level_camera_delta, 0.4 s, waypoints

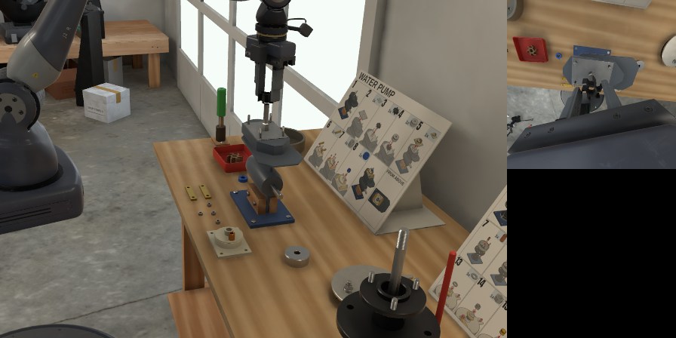R 49 405 1235, -1 100 -1, 67 0 -74, 40. Base. Camera 700, 2 43 90, 100 -4 0

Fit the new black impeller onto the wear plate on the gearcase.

R499516500500500500499 B500500500
